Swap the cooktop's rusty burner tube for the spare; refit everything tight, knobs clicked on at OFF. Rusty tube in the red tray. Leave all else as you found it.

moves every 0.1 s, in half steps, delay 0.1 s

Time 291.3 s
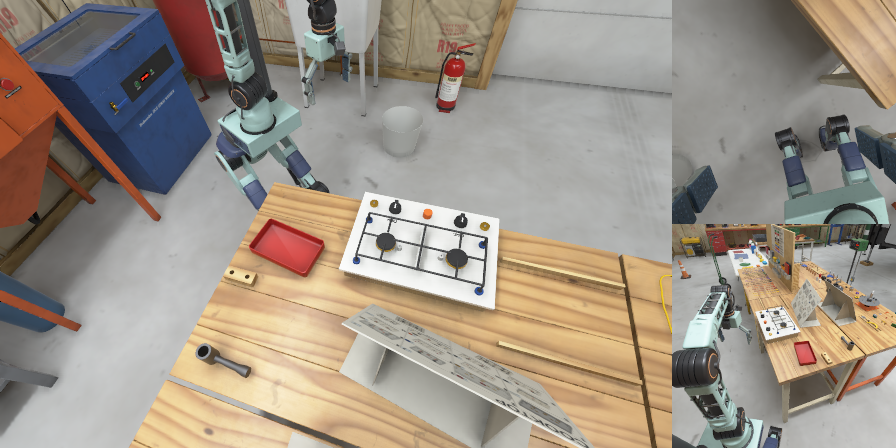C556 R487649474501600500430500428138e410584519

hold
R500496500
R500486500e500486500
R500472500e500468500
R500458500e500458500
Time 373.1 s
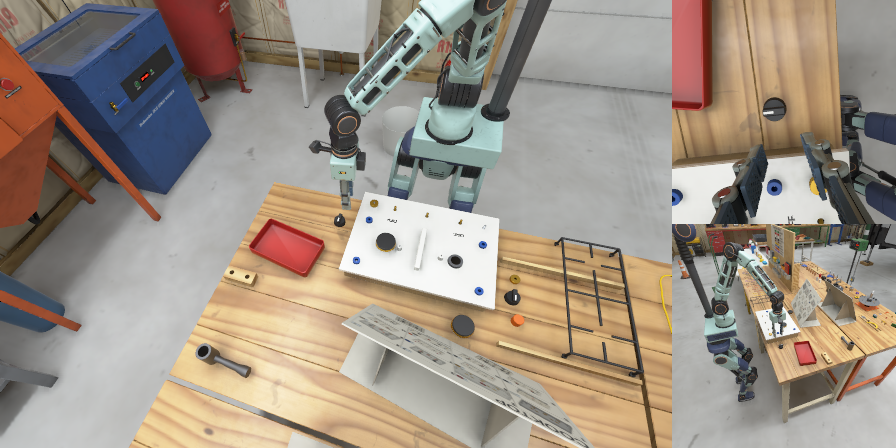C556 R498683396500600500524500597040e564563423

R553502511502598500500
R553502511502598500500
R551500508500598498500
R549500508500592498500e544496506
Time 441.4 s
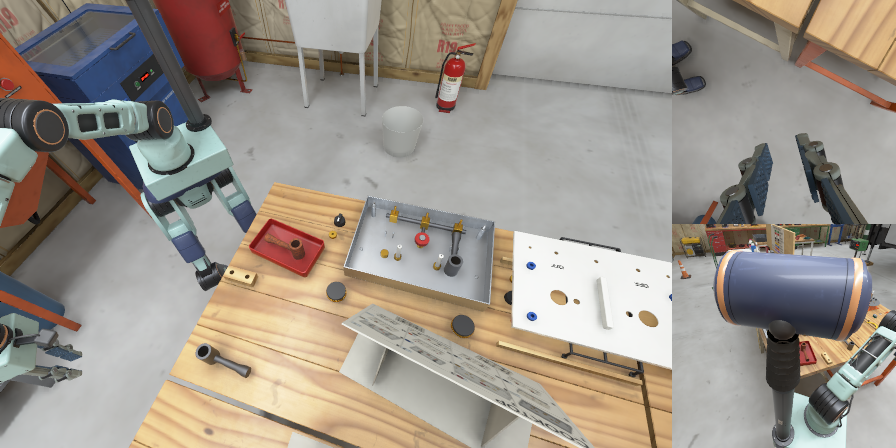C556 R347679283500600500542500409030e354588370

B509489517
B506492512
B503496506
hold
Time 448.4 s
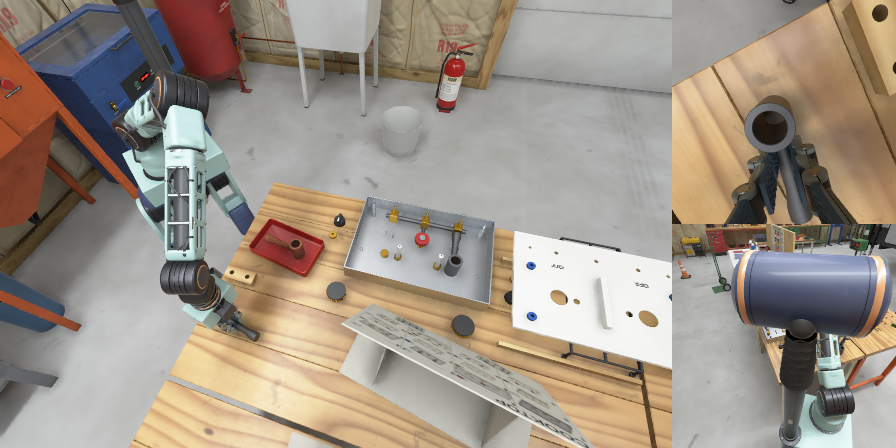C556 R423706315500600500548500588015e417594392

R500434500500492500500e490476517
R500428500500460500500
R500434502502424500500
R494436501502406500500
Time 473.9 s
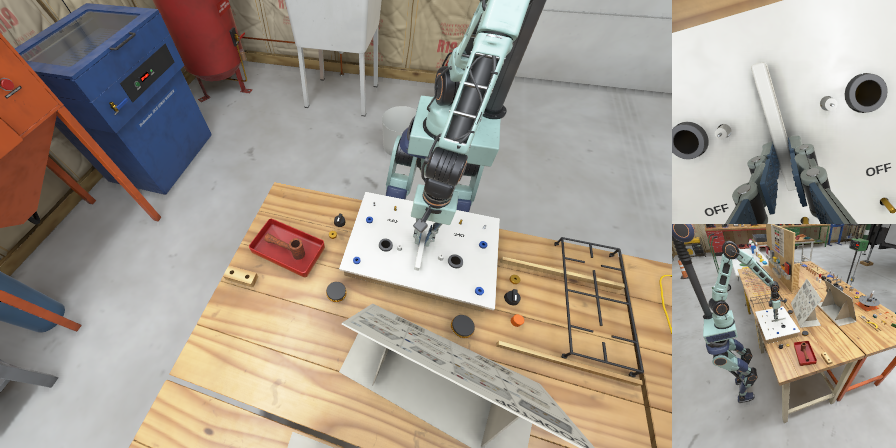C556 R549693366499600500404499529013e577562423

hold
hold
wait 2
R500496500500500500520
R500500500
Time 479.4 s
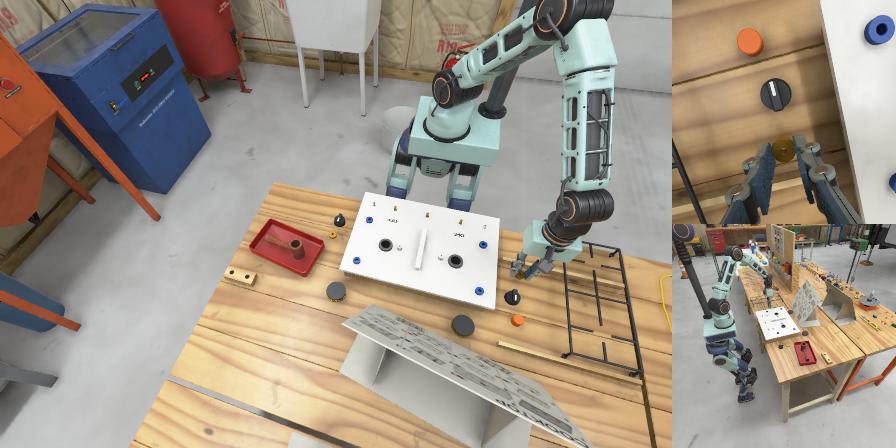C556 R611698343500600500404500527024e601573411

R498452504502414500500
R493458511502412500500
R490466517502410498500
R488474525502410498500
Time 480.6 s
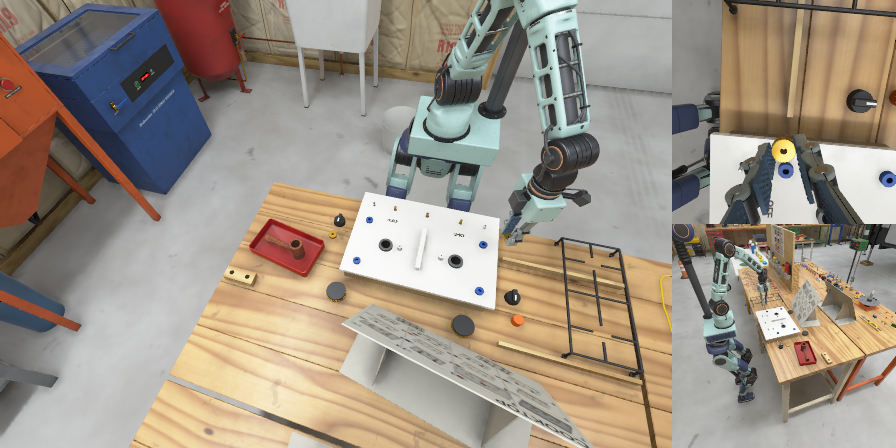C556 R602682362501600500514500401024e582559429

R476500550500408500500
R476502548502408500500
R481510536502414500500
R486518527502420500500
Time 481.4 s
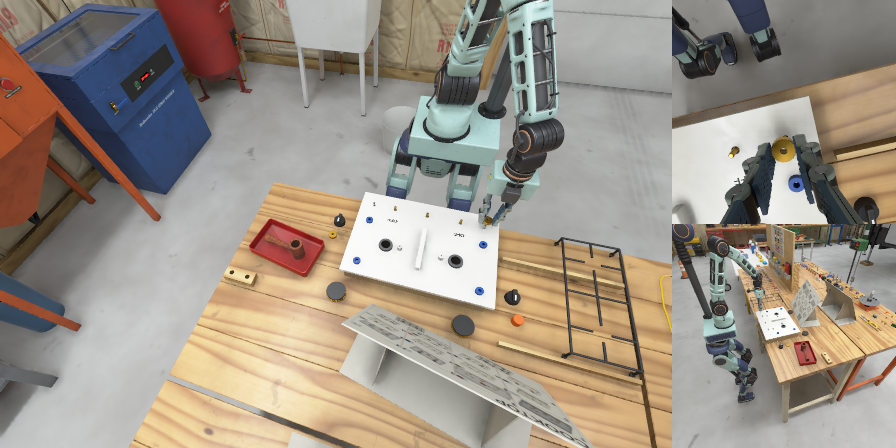C556 R594686377499600501597501476024e578556438

hold
hold
hold
R502504500
R502508498
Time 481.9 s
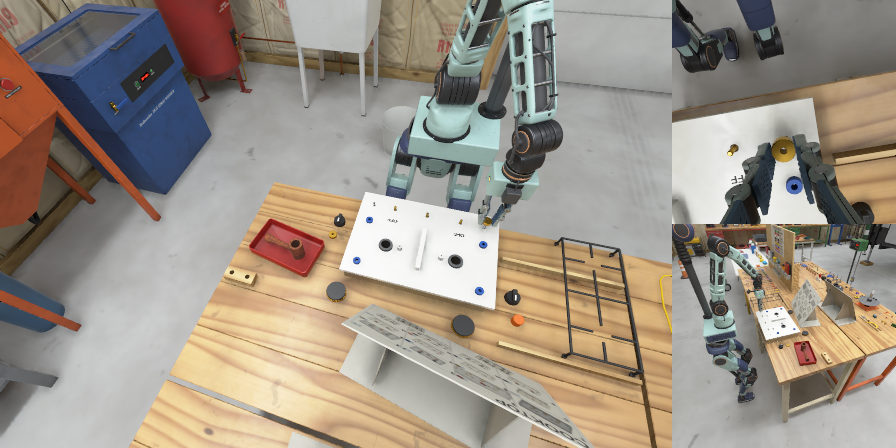C556 R594687377499600500598501479024e578556438

R502510498
R500510500
R500510502
R500510500
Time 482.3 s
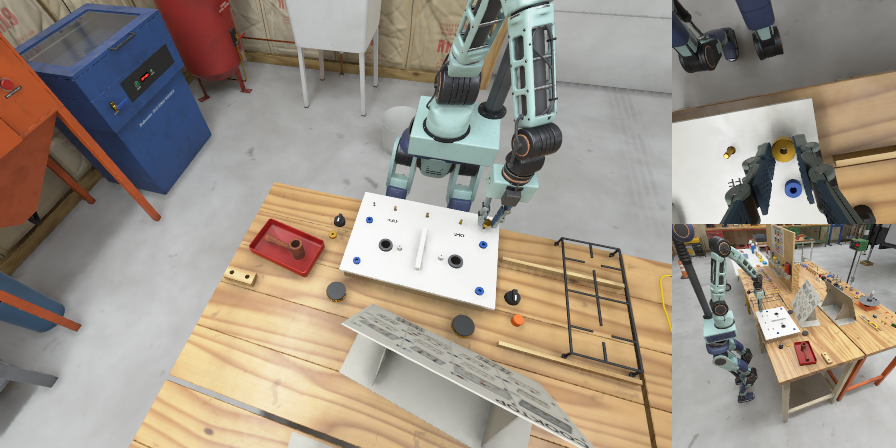C556 R594689377499600500598501479024e578557437

R500510500
R500510500
R500510502
R500510502
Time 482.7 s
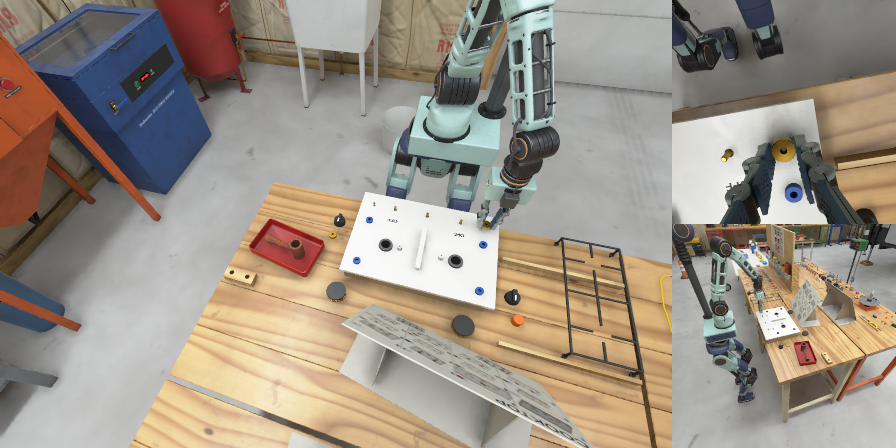C556 R594691377499600500598501479024e578557435

R502508502
R500500500
hold
hold
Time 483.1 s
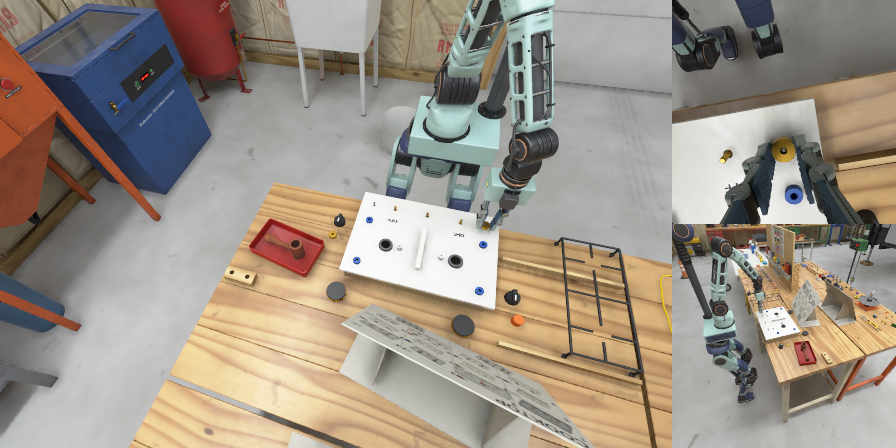C556 R594692376499600500598501479024e578557434

hold
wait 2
R502500502500548500500
R502502502500594500500
R502502502500610500500
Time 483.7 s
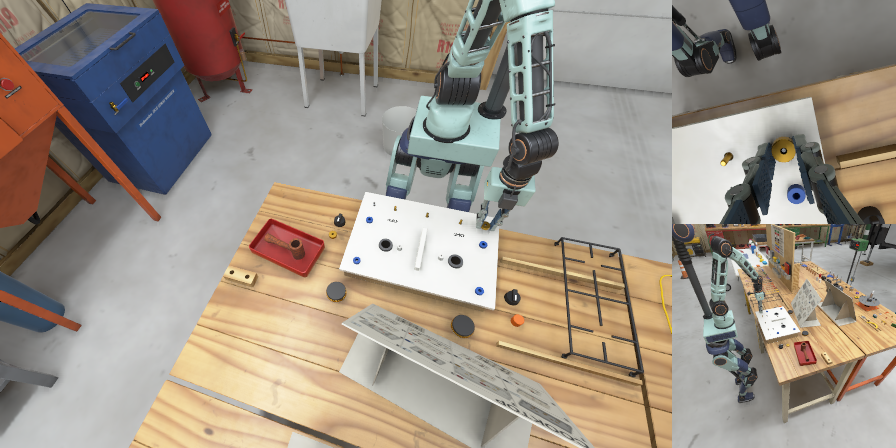C556 R594692376500600500594500465024e578557434

R502502502500614500500
R502502502500614500500
R502502500500610502500
R502502500500612502500
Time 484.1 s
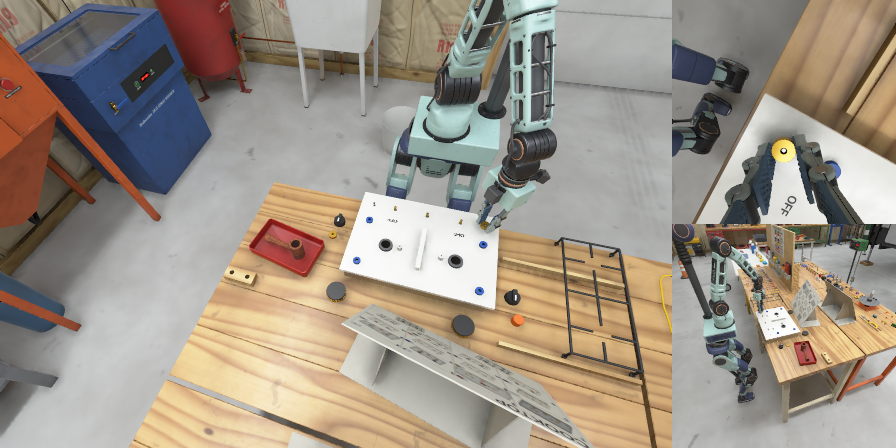C556 R594692377500600500536500407024e580557435

R502502500500614500500
R504502500498612500500
R504502500498612502500
R502502498500614500500
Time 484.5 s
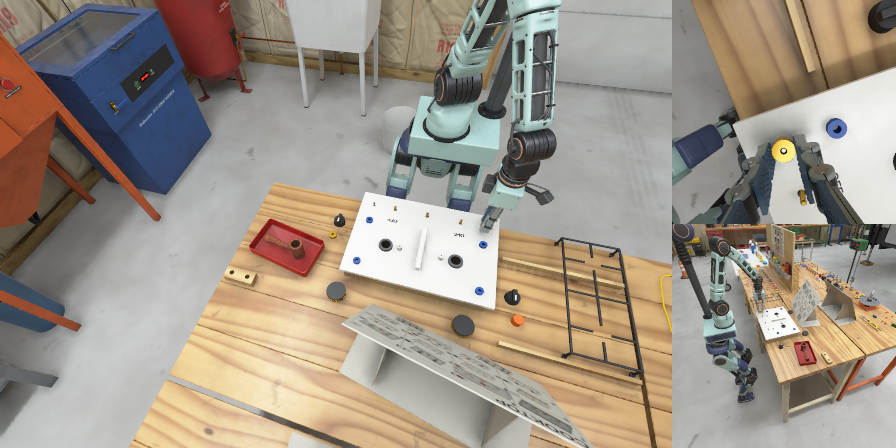C556 R594692377500600500444500417024e583557436

R502502498500612500500
R502500498500612500500
R502500498500614500500
R502500498498614500500
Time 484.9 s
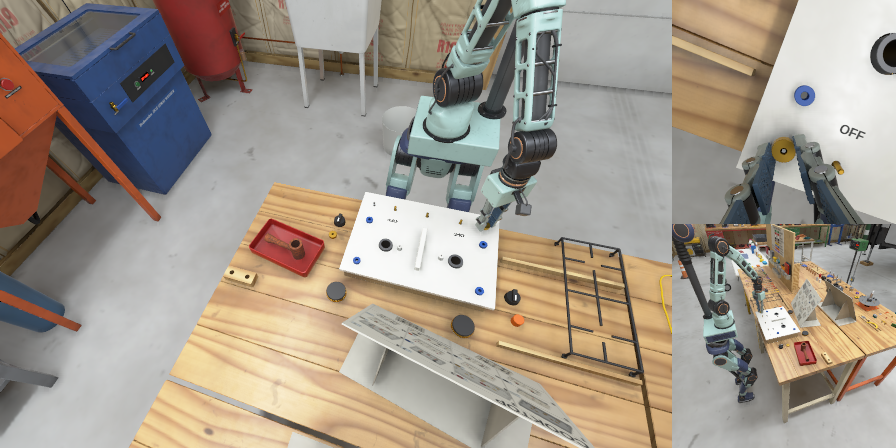C556 R594692377500600500403500476024e585557436

R502500498498610502500e520500504
R502500498500612502500
R502500498500612500500
R500500498500612500500
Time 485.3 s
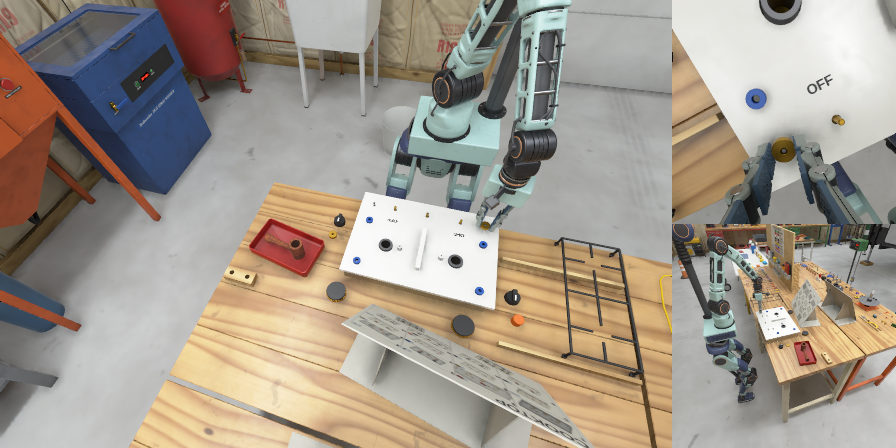C556 R594692377500600500419500558024e589557436

R500500498500612502500
R500500498500612502500
R500500500498612502500
R500500500498612502500
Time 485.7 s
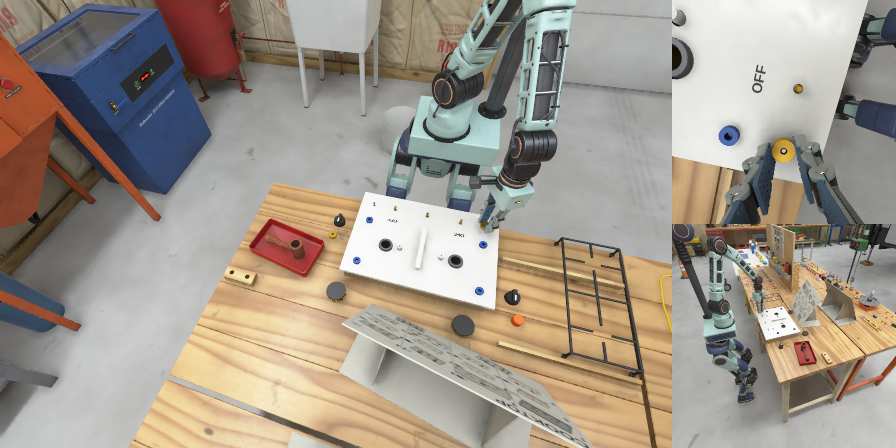C556 R595692377500600501491499600024e592558436

R500500500500614500500
R500500500500610500500
R502500500500602502500e526504504
R502500500500564502500
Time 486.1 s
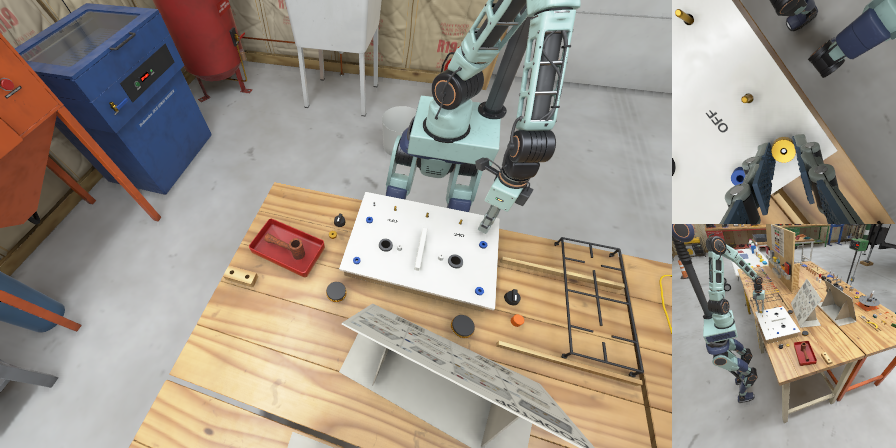C556 R594692377500600500569500573024e595558437

R502500500500524500514
hold
hold
hold
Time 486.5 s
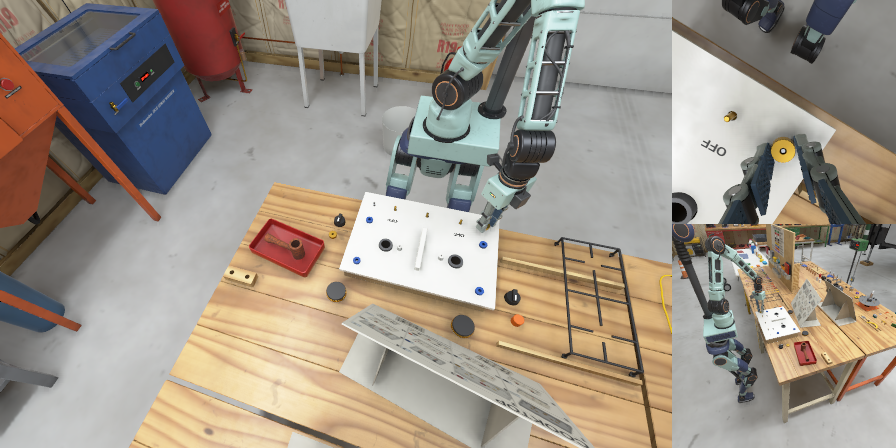C556 R595692377500600500587500549031e597558437

R498500500500490500500
R498500500500452500500
R500500500500412500500
R500500500500394500500
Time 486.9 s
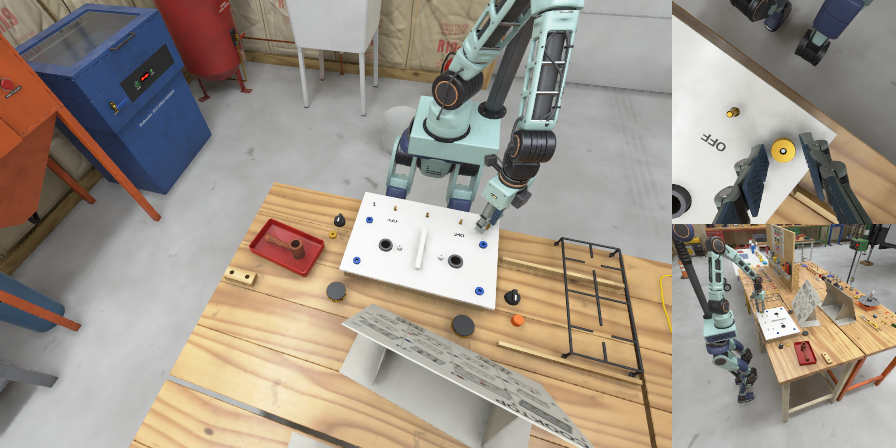C556 R595692377500600500578500563038e596558437

R500500500500388500500
R500500502500390498500
R500500502500390498500
R500500500500390500500
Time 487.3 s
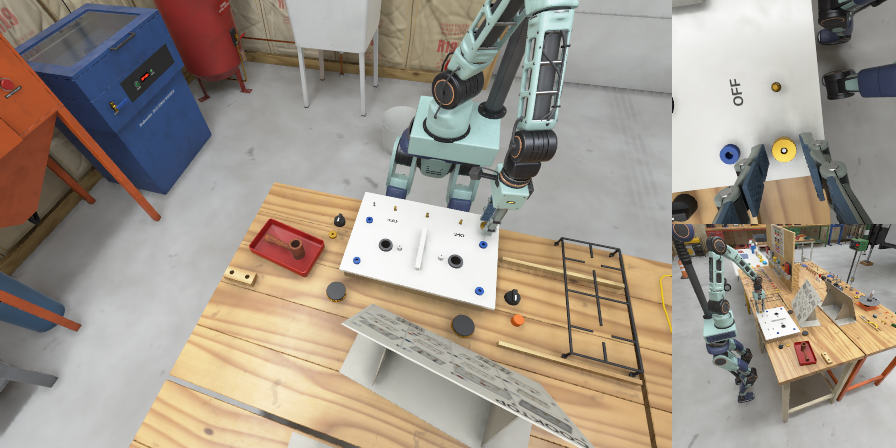C556 R595692377500600500506500600038e592558437

R500500500500388500500
R500500498500388498500
R500500500502392498500
R500500500500388500500
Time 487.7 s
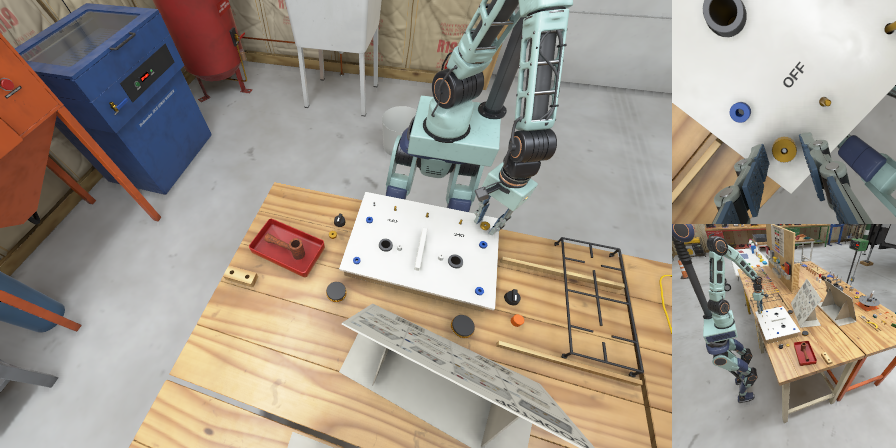C556 R595692377500600500430500571038e589557436

R500500500500390500500
R498500500500390500500
R500500500500390498500
R500500500500388498500
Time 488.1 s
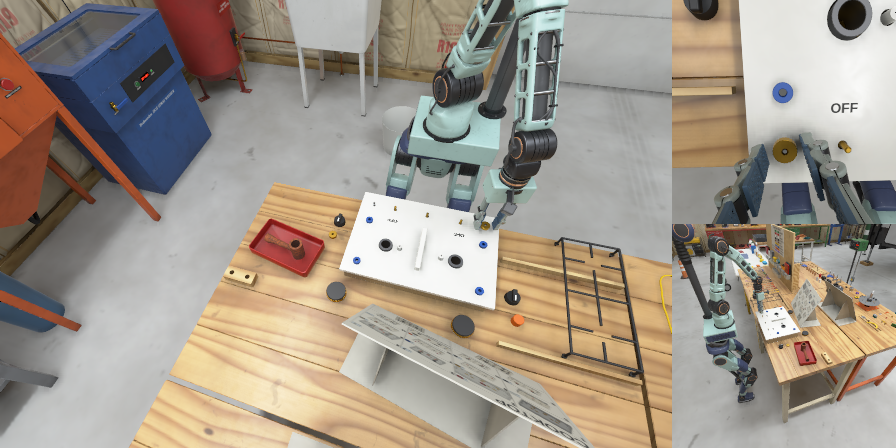C556 R595692377500600500400500495038e586557436

R500500500500390500500
R500500500500388500500
R500500500500388500500
R500500500500390500500
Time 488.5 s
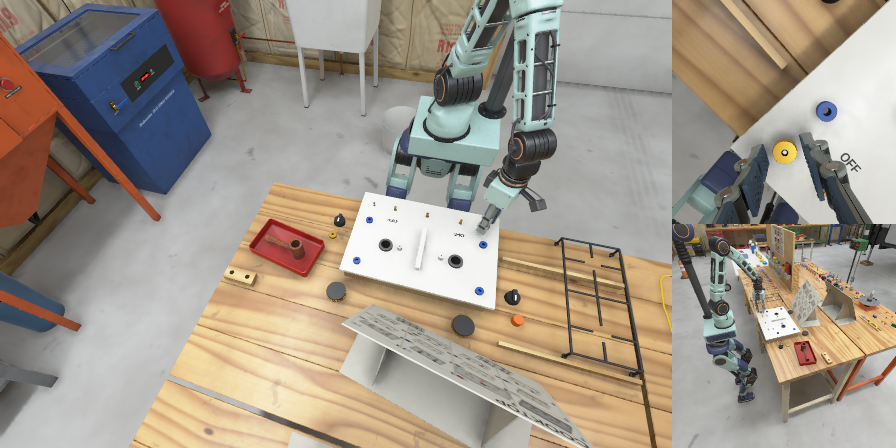C556 R595692377500600500438500422038e583557435

R500500500502388500500e496502498
R500500500502388500500
R500500500500388498500
R498500500500388498500
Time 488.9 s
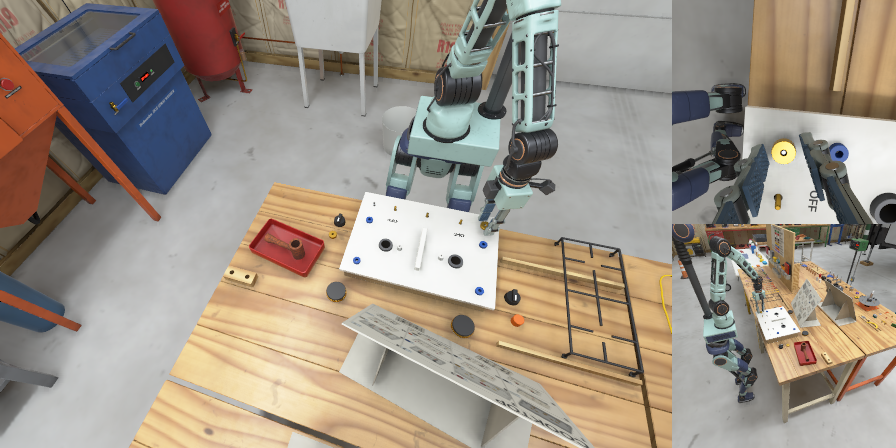C556 R595692377500600500517500401038e581557435

R500500500500390500500
R500500500500390500500
R500500502500396498474
R500500502500436500500
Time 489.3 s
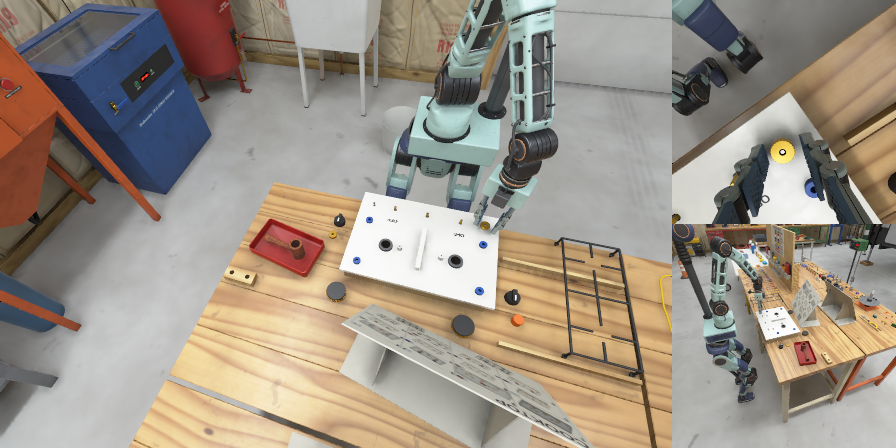C556 R595692377500600500585500448038e578557434

R500500500
R500500500500498500500
hold
hold
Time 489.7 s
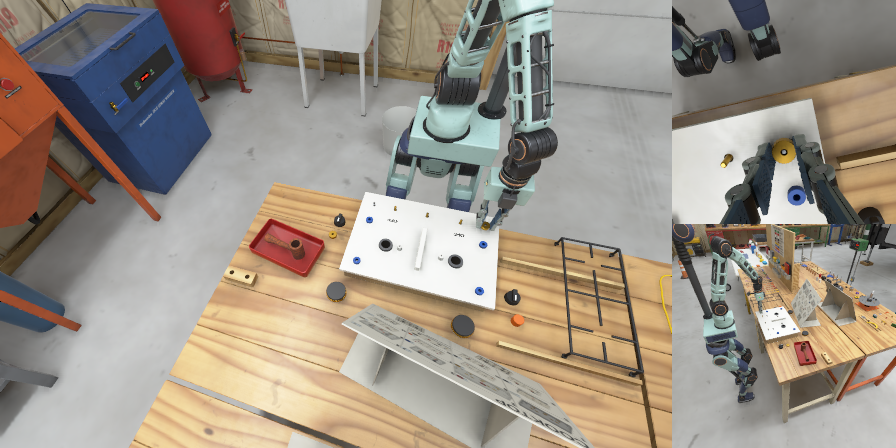C556 R594692377500600500597500474023e577557435

hold
hold
R500500498500546500500
R500500496500594500500
R500500496500610500500
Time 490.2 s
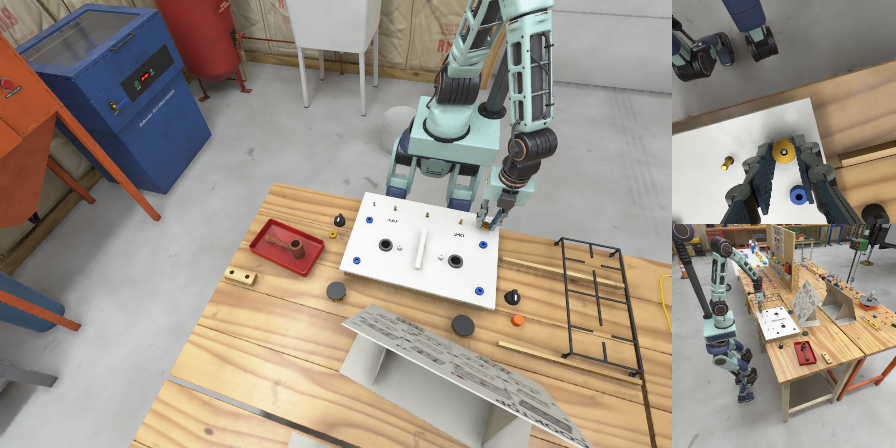C556 R594692377500600500592500461023e578557434

R500500498500612500500
R500500498500610502500
R500500498500612502500
R500500498500612502500
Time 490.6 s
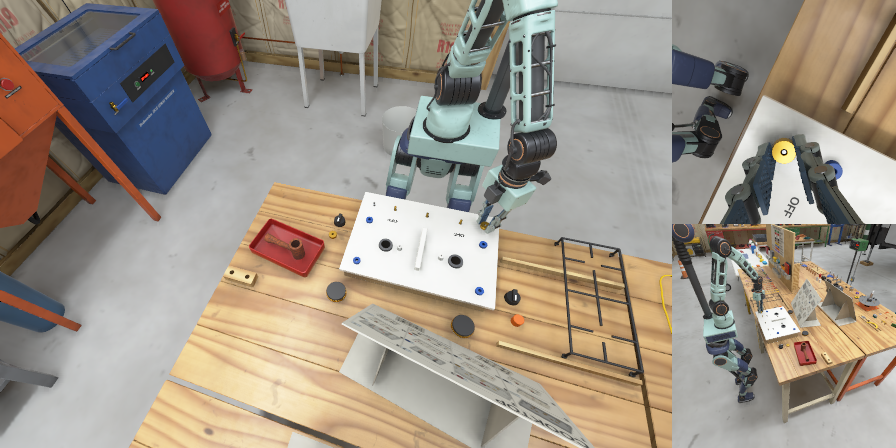C556 R594692377500600500532500405023e580557435

R500500498500610502500
R500500498500612502500
R500500498498612502500
R500500498498610502500e520500504
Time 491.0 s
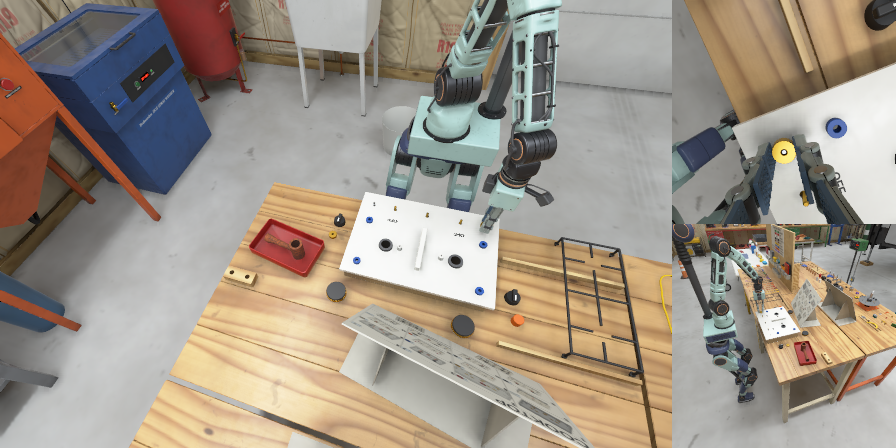C556 R594692377500600500450501413023e583557435

R500500498500612502500
R500500498500612502500
R500500498498610502500
R500500498498612502500
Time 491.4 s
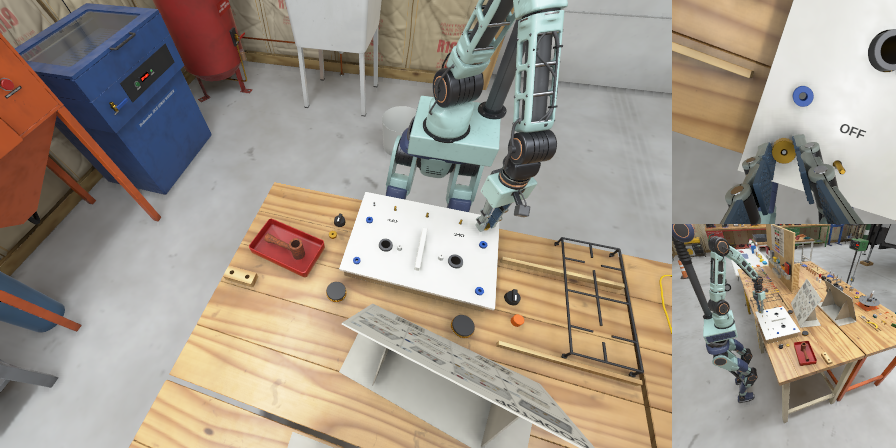C556 R594692377500600501402500479023e586557435

R502500498498610502500
R502500498500610502500
R502500498500610502500
R502500498500612502500
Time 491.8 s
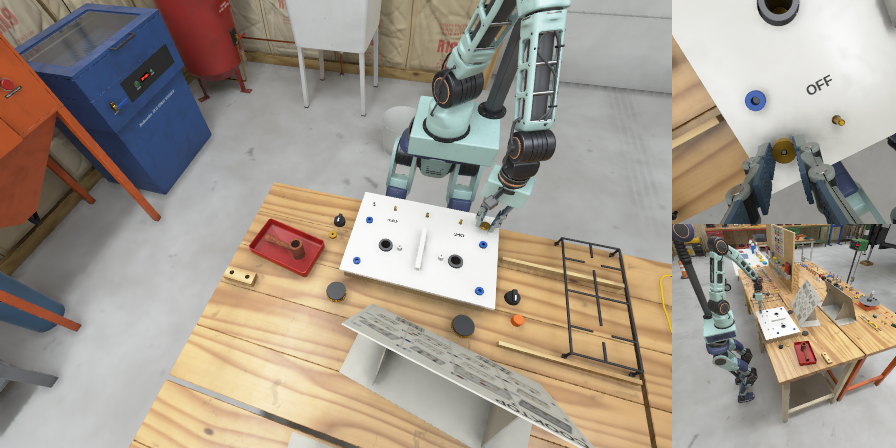C556 R594692377500600500420500559023e588557436

R502500498500610502500
R502500498500612502500
R502500498500612500500
R502500498500612500500
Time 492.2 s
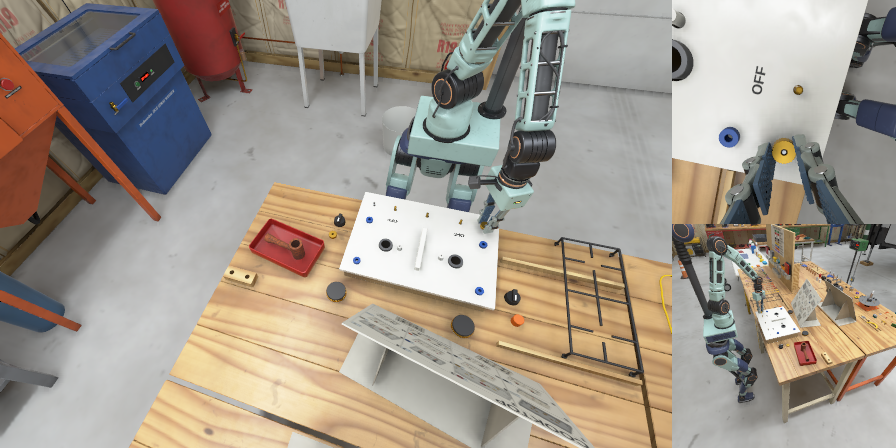C556 R594692377500600500491500600023e591558436

R502500498500610502500e526504504
R502500496500610502500
R502500496500604502500
R502500496498564500500
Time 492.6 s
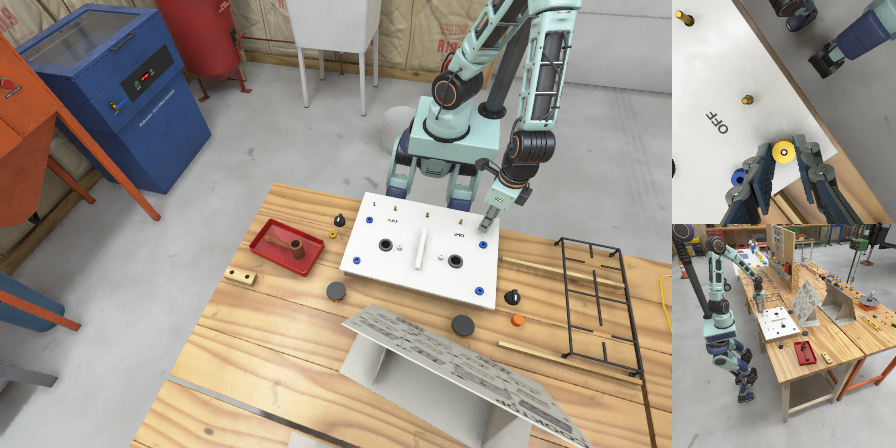C556 R594692377500600501569499572023e596558437

R502500496498522500515
hold
hold
hold
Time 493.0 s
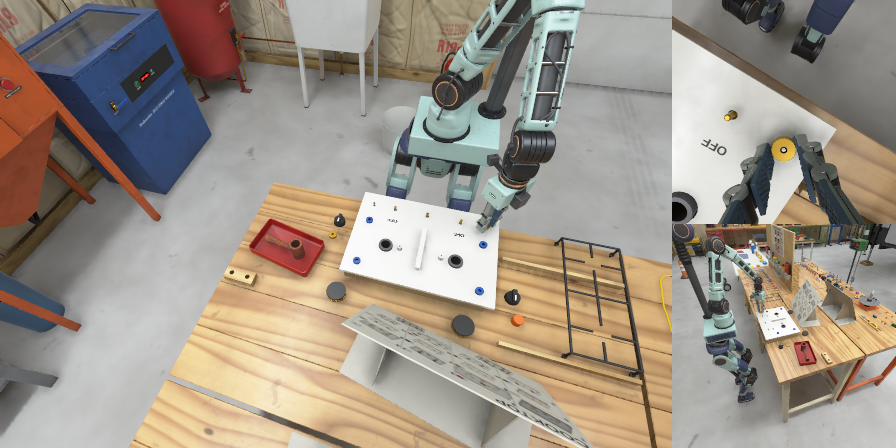C556 R595692376500600500587500549031e597559437

R500500502500490500500
R500500502500452500500
R500500500500412500500
R500500500500392500500
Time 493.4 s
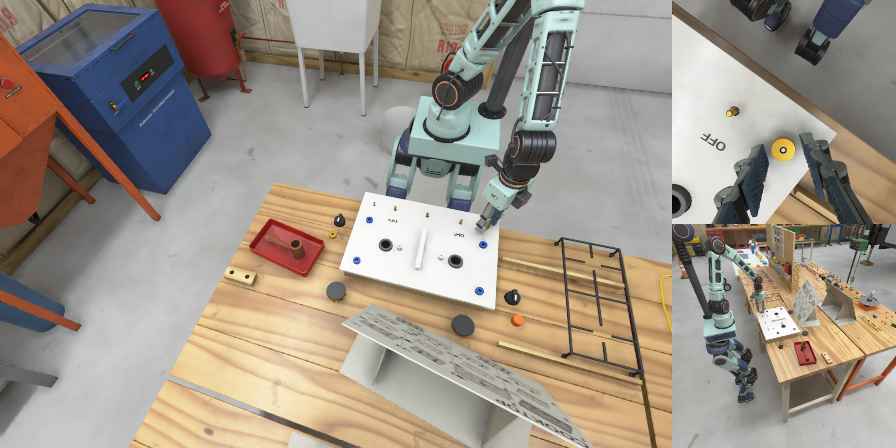C556 R595692376500600500578500562038e596558437

R500500500500390498500
R500500500500390498500
R498500500500390500500
R500500500500388500500
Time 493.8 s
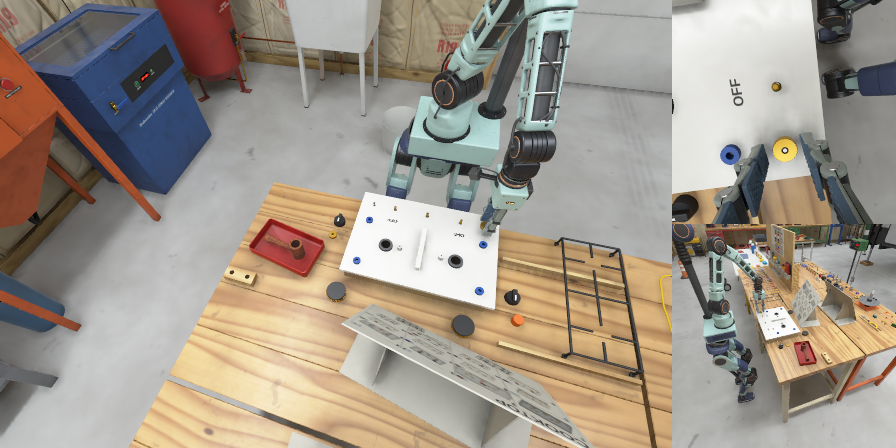C556 R595692376500600500507500600038e592558437

R500500500500390500500
R500500500500388498500
R500500500502390498500
R500500500500388500500
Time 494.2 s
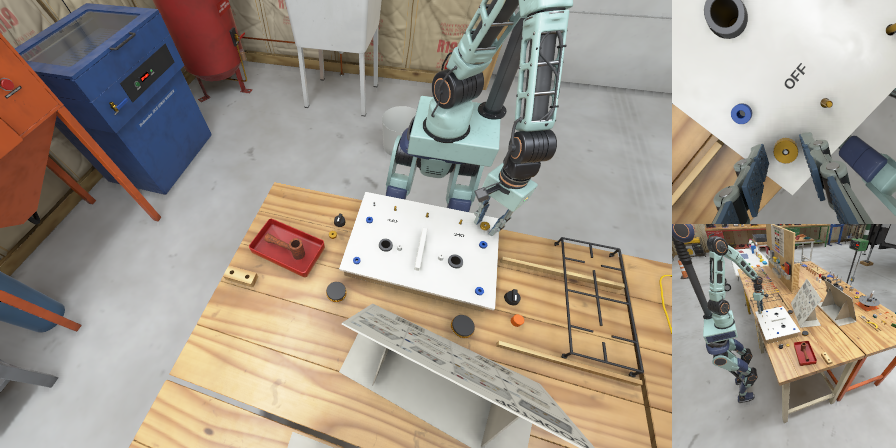C556 R595692376500600500430500571038e589557436

R500500500500390500500
R500500502500390500500
R500500500500390498500
R500500500502388500500
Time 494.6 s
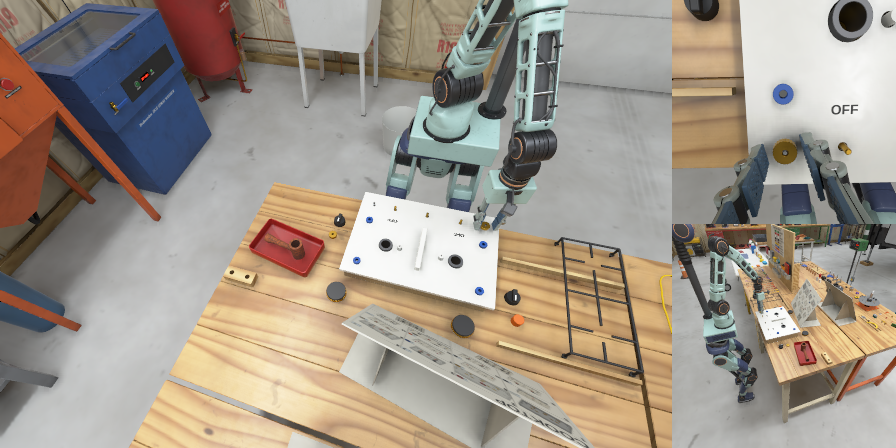C556 R595692376500600500400500495038e586557436

R500500500500390500500
R500500500500390498500
R498500500500390498500
R500500500500388500500
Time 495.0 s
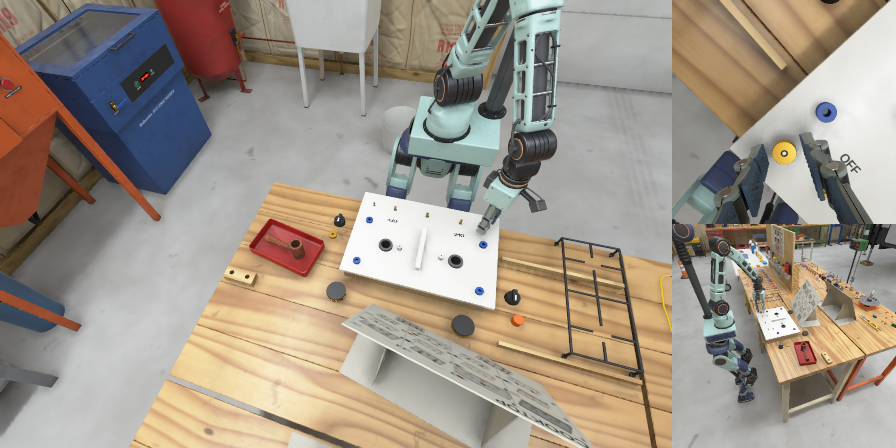C556 R595692376500600500438500422038e583557435

R500500500500388500500
R500500500500390500500
R500500500500390500500e496500498
R500502500502388500500
